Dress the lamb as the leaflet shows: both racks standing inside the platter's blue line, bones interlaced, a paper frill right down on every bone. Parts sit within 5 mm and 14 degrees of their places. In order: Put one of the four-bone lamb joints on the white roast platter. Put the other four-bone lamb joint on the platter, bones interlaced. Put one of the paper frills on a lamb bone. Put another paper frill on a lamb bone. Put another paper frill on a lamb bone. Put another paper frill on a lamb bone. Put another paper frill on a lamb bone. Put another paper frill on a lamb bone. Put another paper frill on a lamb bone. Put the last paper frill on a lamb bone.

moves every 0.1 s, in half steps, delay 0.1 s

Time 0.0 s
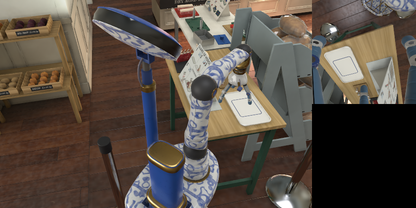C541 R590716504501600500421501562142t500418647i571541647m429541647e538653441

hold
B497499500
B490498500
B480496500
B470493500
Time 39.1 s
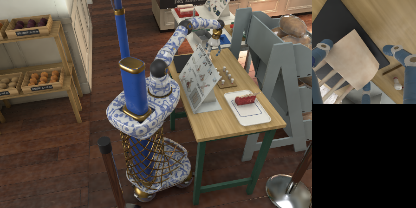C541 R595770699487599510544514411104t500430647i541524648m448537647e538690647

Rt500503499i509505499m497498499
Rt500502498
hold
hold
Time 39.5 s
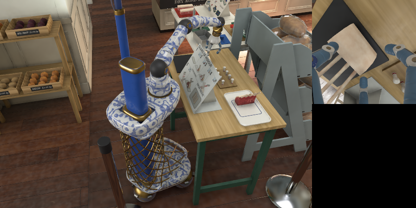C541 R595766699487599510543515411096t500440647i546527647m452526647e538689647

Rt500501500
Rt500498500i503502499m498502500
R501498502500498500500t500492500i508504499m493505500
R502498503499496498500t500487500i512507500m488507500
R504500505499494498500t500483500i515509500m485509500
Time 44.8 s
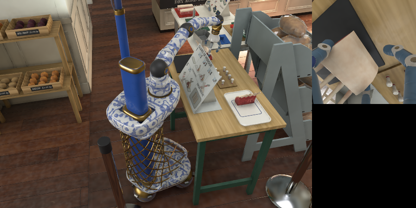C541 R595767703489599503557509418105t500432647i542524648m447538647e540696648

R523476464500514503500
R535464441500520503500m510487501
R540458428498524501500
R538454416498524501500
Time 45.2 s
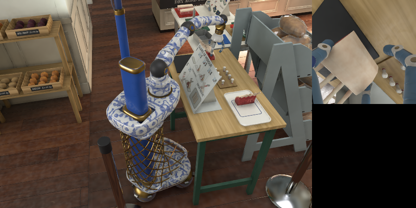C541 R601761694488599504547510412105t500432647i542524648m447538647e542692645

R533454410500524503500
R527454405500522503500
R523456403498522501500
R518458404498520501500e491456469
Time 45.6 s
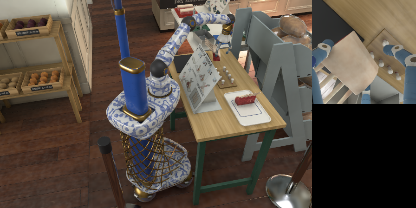C541 R608752674488599507531510406105t500432647i542524648m447538647e542680637

R517458402500520503500
R514460402500520503500
R512462399500518503500
R510464400498516501500
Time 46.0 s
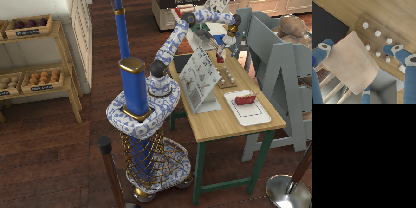C541 R611744653489599509516511402105t500432647i542524648m447538647e541671629

R509466401497518502500
R507466400498518504500
R508468397500518503500
R508470397501516502500
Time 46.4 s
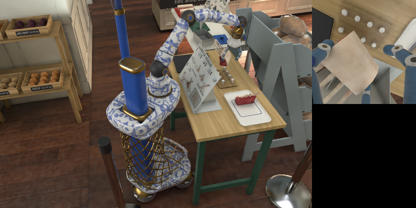C541 R613737631488599510503511401105t500432647i542524648m447538647e540664621

R506472398500516503500
R506474398500518503500
R505476397498518501500
R505478397498518501500
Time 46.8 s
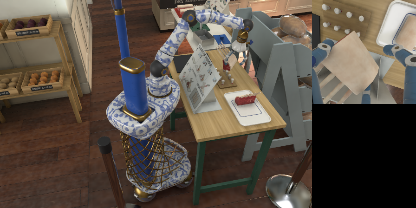C541 R615732609489599512489511401105t500432647i542524648m447538647e541660612

R507480395501518502500
R508484394501518502500
R507488395500518503500
R508492397500520503500
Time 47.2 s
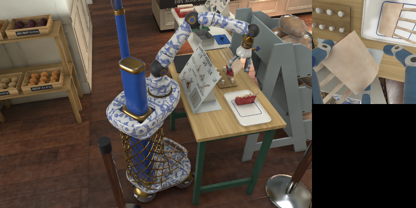C541 R616728586490599514476511404105t500432647i542524648m447538647e545659603

R509496396500520500500
R510502393500520500500
R511506394501522502500
R515514396501524502500
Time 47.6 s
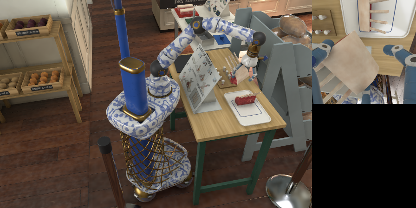C541 R618728563491598516461511408105t500432647i542524648m447538647e551663593

R517524400500524500500
R520536405500524500500
R525546412501526502500
R529560424501526502500
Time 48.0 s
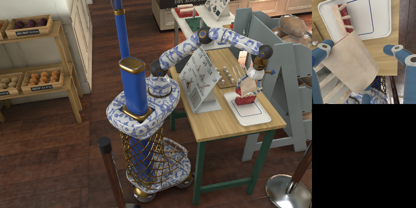C541 R622735542493598518445511417105t500432647i542524648m447538647e560671580

R534574437502526499500
R538584457502526499500e533570461
R539588472502524499500
R540590486500522500500
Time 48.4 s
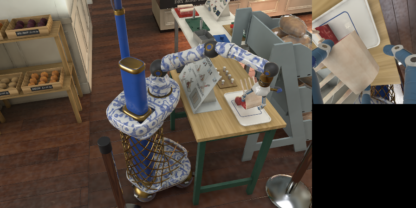C541 R630751529496598520430512430105t500432647i542524648m447538647e568686568

R538584496502520499500
R531566504500514497500
R521544504500508497500
R511520504502504499500
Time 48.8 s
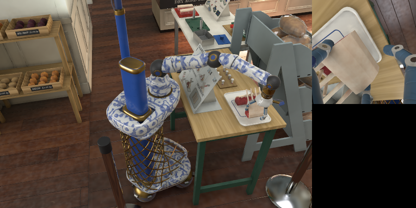C541 R637768528499598521422512439105t500432647i542524648m447538647e572699563

R504504502500502500500
hold
hold
R498498501502500499500
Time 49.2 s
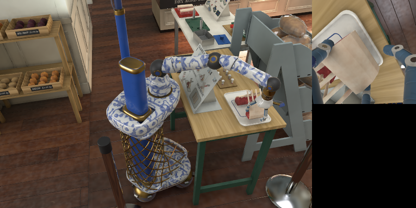C541 R638770528499598520421512440104t500432647i542524648m447538647e573701562

hold
R497502510504500499500
R495512522510500500500
R492520535511500501500
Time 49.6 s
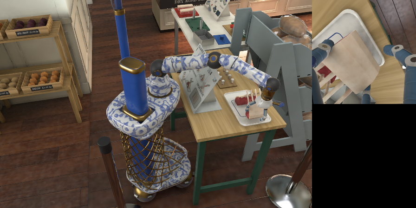C541 R638771530500597523421514441105t500432647i542524648m447538647e573700563

R489522544508500501500
R488518553506500501500m508485501
R489516557
R490516551
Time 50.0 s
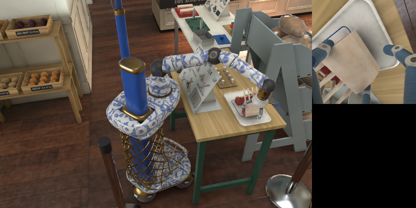C541 R636776540499596528421517441105t500432647i542524648m447538647e573698569

R491514540
R494512525
R497514512
R498512504
